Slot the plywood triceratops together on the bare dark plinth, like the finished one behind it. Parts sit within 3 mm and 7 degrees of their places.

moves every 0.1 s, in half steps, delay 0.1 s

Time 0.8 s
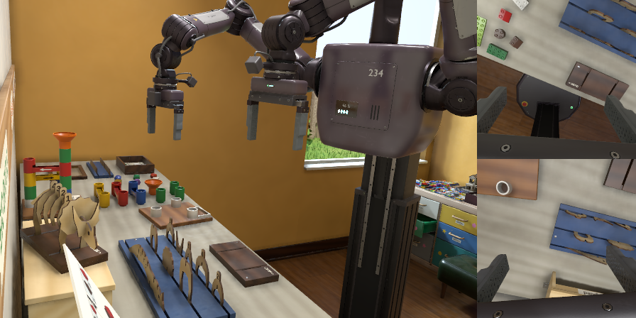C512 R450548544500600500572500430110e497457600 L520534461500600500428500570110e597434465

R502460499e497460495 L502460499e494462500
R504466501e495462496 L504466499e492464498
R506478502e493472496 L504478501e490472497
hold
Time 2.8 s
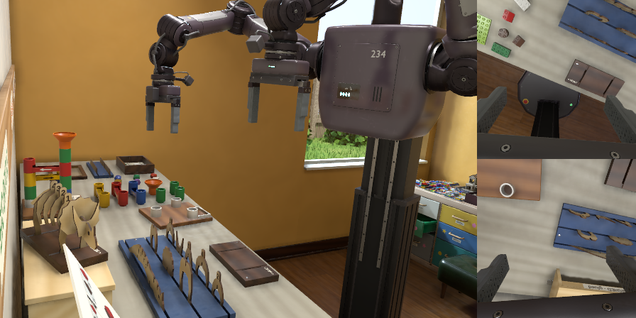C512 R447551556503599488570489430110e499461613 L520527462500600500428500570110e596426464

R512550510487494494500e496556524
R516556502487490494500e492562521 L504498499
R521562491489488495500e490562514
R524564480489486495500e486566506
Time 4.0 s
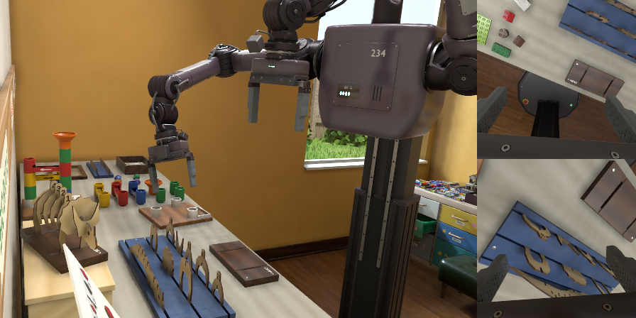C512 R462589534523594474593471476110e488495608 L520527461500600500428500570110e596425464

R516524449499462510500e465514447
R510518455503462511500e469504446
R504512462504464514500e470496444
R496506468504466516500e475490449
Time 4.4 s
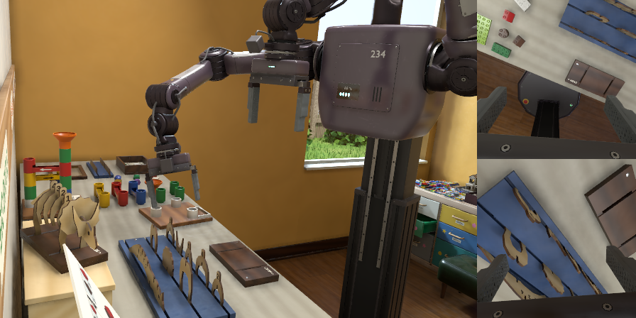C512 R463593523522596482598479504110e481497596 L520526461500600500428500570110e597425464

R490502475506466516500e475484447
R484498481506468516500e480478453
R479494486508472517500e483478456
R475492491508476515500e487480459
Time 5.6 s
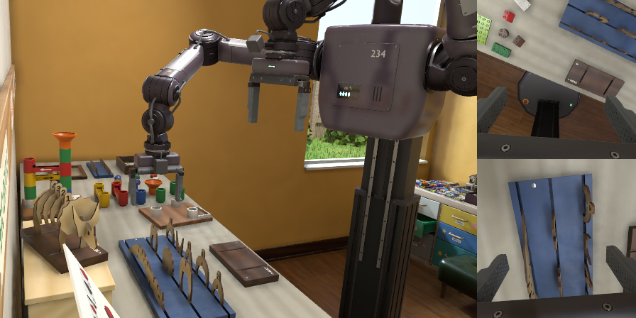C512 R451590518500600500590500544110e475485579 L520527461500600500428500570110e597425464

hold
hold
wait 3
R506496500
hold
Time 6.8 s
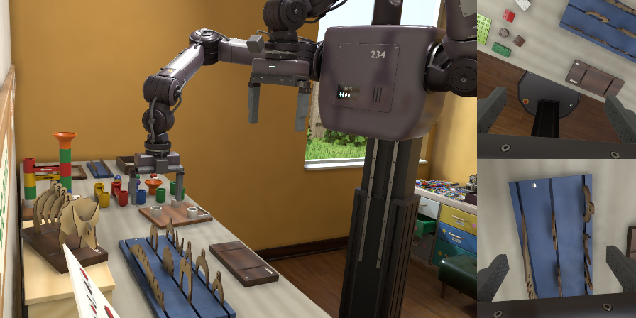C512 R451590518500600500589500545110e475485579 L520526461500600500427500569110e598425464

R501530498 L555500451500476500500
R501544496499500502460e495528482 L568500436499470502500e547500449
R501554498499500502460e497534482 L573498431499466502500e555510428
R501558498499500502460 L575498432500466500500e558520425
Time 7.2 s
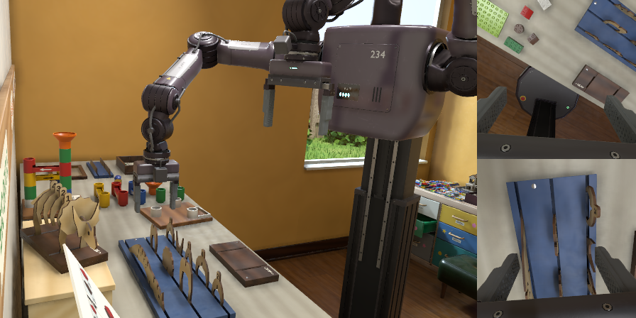C512 R451599518500600500589500545070e474490576 L532527449499600500415499553110e610425453

R501556498499500502460 L575500432501466498500e558528427
R502546501500500500467 L572500437501468498500e555532436
R501536502 L561498444500474500500e547530449
R501522502 L543498464498482499500e531524465
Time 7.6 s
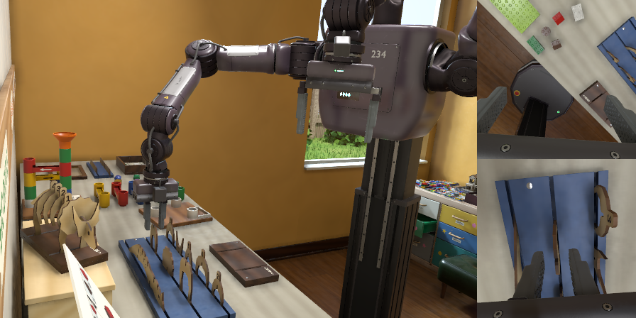C512 R450610517499600501589500545016e474495571 L547527435499600501405499531110e624431439

R502508501 L524498482499490498500e510514480
L510498493
R501500502
hold
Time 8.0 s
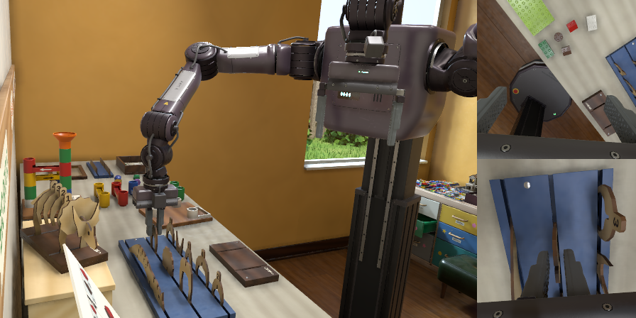C512 R450613517499600500589500545016e474496571 L552526430500600500403500525110e626433436

hold
hold
hold
L506498500
hold
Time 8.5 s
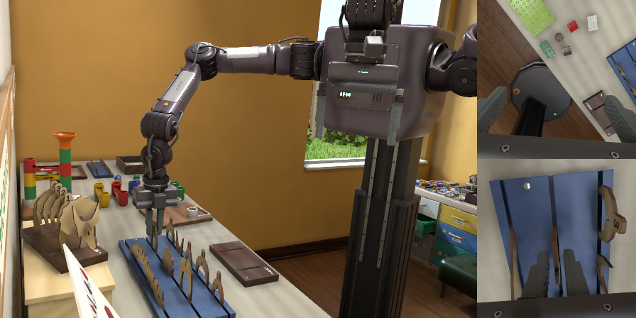C512 R450613518499600500589500545016e474496571 L552526430500600500403500525110e626433437

hold
hold
R502498501500500500484
hold
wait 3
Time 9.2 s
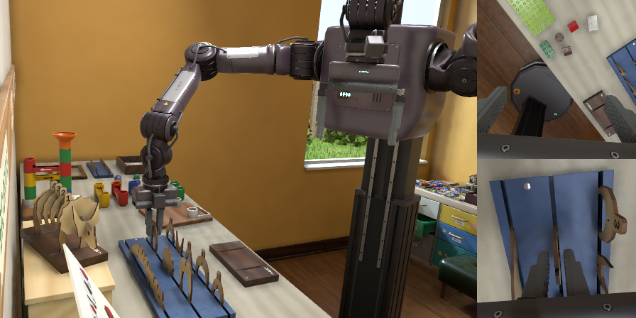C512 R450613518499600500589500545006e474496571 L552526430500600500403500525110e626433437

hold
hold
hold
R504490499
R504474499
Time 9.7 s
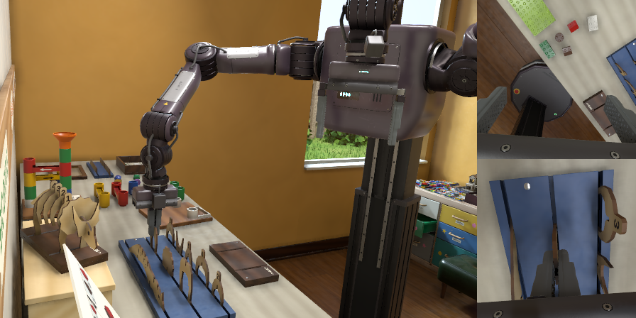C512 R450612518499600500589500545004e474496571 L552526430500600500403500525110e626433437

R504456501500496500500
R504442499500490500500
R513434497500482500500
R522430496500470500500
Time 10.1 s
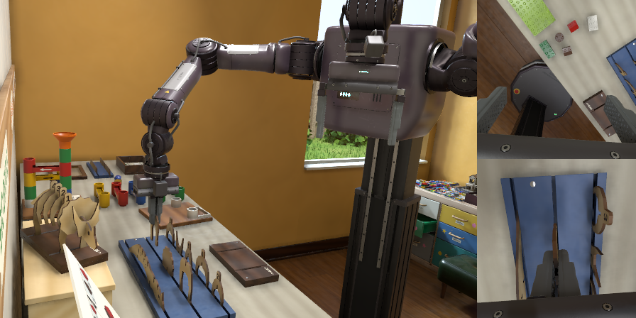C512 R451601517499600500586501552004e474491576 L552526430500600500403500525110e626433437

R535430493500464500500
R549434489502462501500
R561444484502462501500
R569458482500462500500e501478496
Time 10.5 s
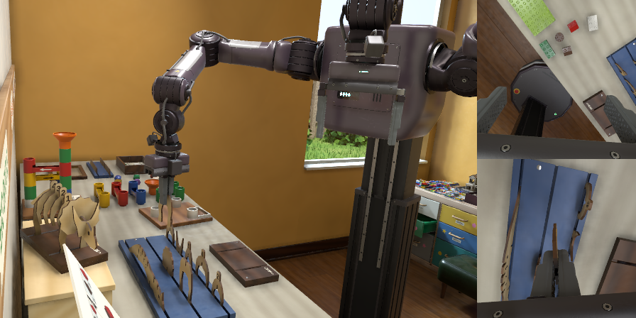C512 R461587515499600500567501574004e475485580 L552526430500600500403500525110e626433437

R572472481500462500500
R574484481500462500500
R574496481501462498500 L504498501
R572506481501464498500
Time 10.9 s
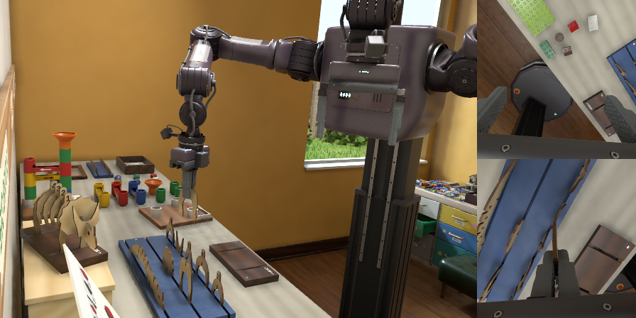C512 R477583511499600500543501590004e475483577 L552526430500600500403500525110e626433437

R572514481500462500500
R574522481500462500500
R574528481500462500500e495502443
R572530481500462500500e496504439
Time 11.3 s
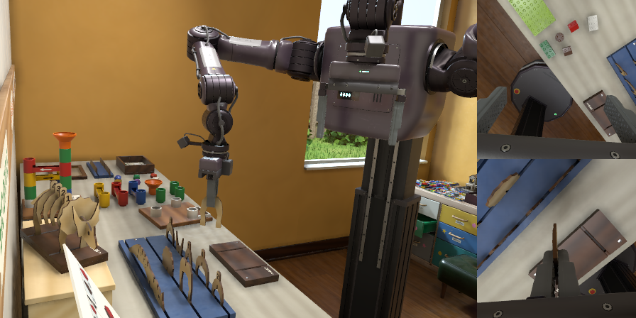C512 R492588506499600500516500599004e474484568 L552526430500600500403500525110e626433437

R574534481500462500500
R572536481500464500500
R567536481500464500500
R563536484500462500500
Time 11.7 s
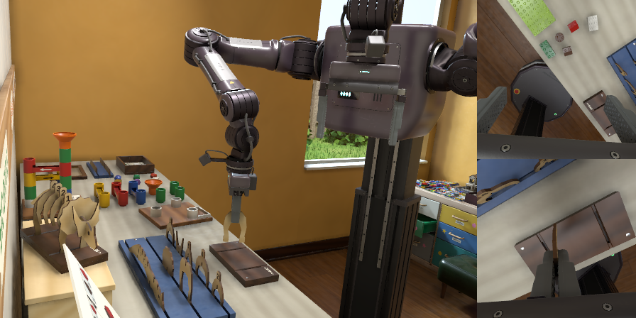C512 R508596502499600500487500599004e474488554 L552526430500600500403500525110e626433437

R553536488500462500500
R540536490500462500500
R524532494500468500500
R513528499498478499500
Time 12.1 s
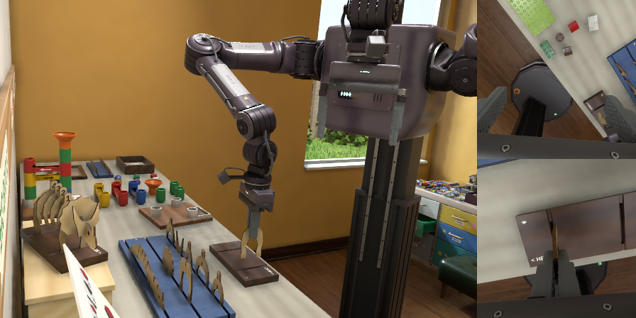C512 R516604499499600501460499592004e476493544 L552526430500600500403500525110e626433437

R506522502498488499500
R502516501
R501510502
R501504502500500500500
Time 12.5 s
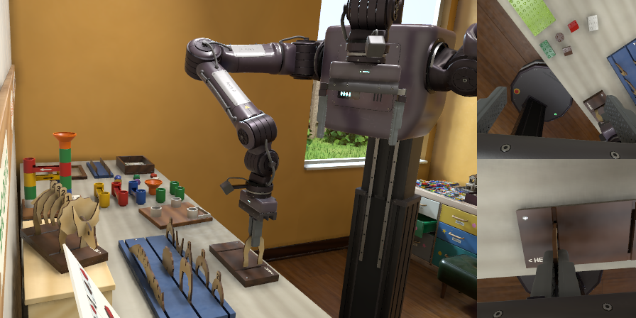C512 R517608499499600500455500589004e476495543 L552526430500600500403500525110e626433437

hold
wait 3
R499498502
hold
hold
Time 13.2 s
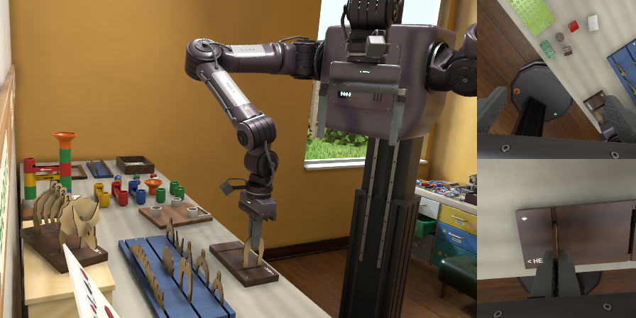C512 R517608499499600500455500589004e476495543 L552526430500600500403500525110e626433437

hold
R500500500
R501502498
R502506501
R502506501
R501508502498500499500
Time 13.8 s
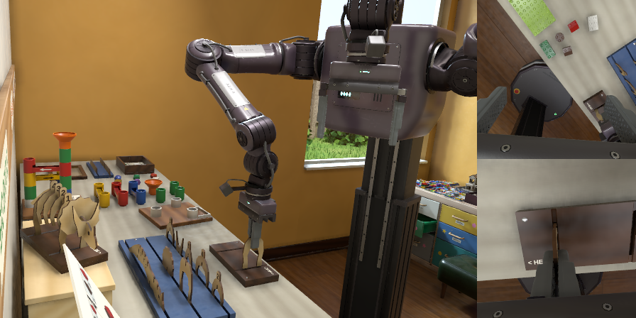C512 R517610499499600500455500589004e476496543 L552526430500600500403500525110e626433437

R499510502497500497500
R499510504493500496500e494516529
R498510506491500495500e494520538
Re496512524
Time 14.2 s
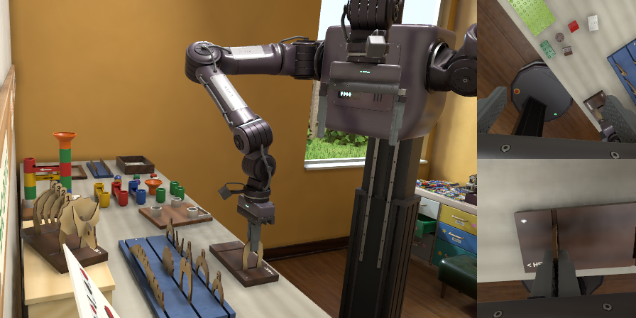C512 R516612499502600496455504589004e475498548 L552526430500600500403500525110e626433437

R501502502
hold
hold
R501500502500500500512
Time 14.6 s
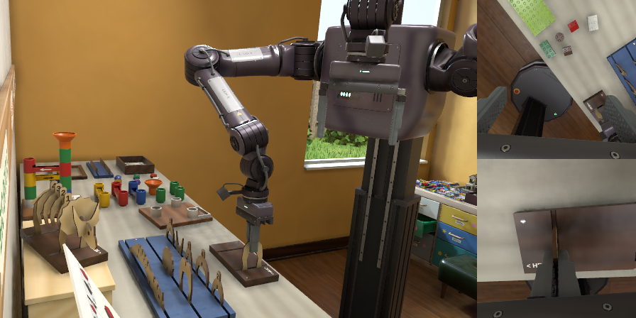C512 R516612500502600495455506589004e475499549 L552526430500600500403500525110e626433437

hold
hold
hold
R502500501
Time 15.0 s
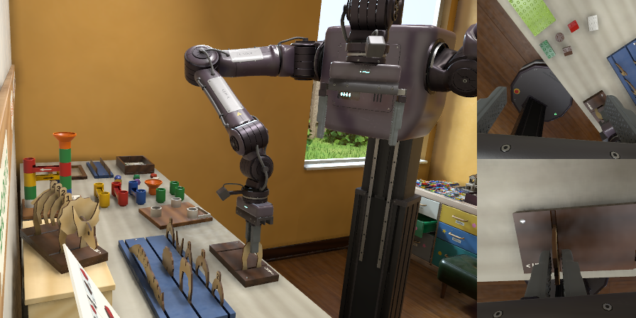C512 R516612500503600495455506589016e475499549 L552526430500600500403500525110e626433437

hold
R502494501
R502484501
R502474501
R502468501
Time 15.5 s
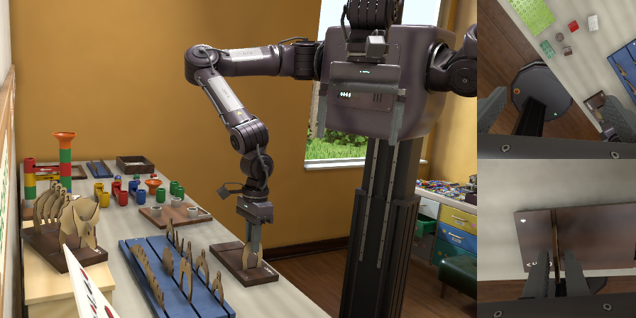C512 R516610500503600495455506589016e475498550 L552526430500600500403500525110e626433437

R500464500500504500500
R498464499500510500500
R497466497502518501500
R490470491502528501500
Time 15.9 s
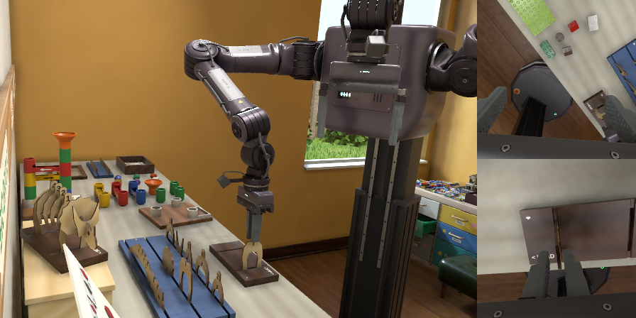C512 R516603499502600494460506591016e474494552 L552526430500600500403500525110e626433437

R482474483502536501500
R474476474502538501500
R470478467500538500500e501490490
R465482463501538498500e504490485
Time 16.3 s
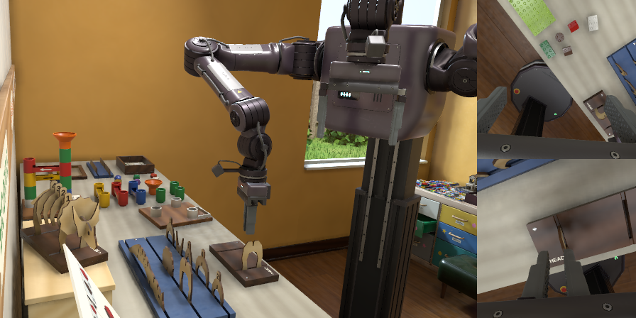C512 R511597495501600495486505599016e474492551 L552526430500600500403500525110e626433437

R461486460502538499500
R461488460502538501500
R463492461500538500500
R461494462500538500500
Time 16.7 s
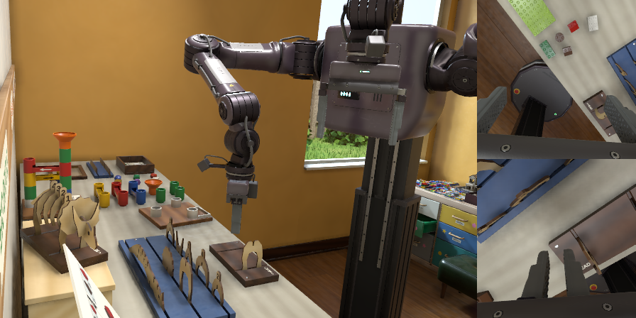C512 R502594486500600496515504599016e475492548 L552526430500600500403500525110e626433437

R461494462502538501500
R463496461502536501500
R463500461500536500500
R461502460500538500500
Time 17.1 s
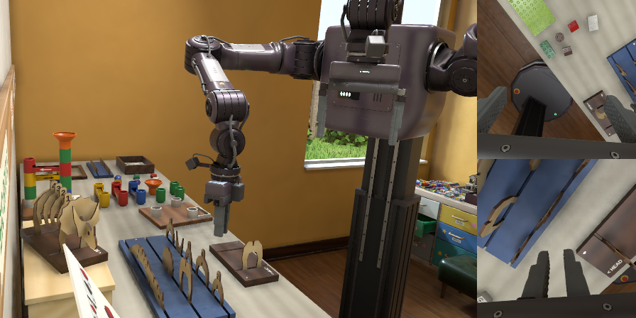C512 R494594477500600498543502590016e476493542 L552526430500600500403500525110e626433437

R461504462502538501500
R461508462502538501500e516508459
R465510463500538500500
R466512466500538500500
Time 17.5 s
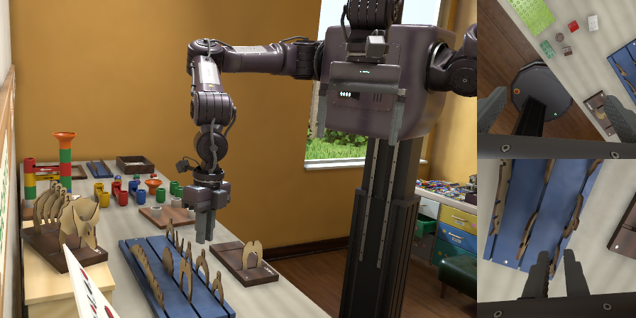C512 R485596468499600499567501574016e479495535 L552526430500600500403500525110e626433437

R473516472500538500500
R481520480500536500500
R489522489500532500500
R495528496500522500500
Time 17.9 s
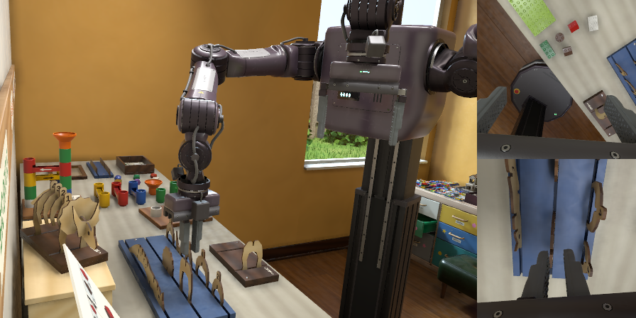C512 R479600462500600500585500552016e482500529 L552526430500600500403500525110e626433437

R498532499500512500500
R502532501
R501528502
R501524502
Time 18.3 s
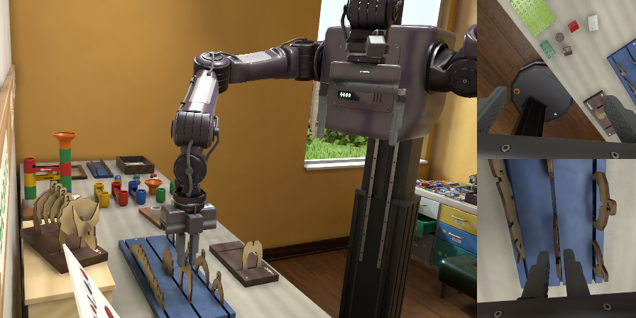C512 R478606461500600500589500545016e484504528 L552526430500600500403500525110e626433437

R501516502
hold
hold
hold
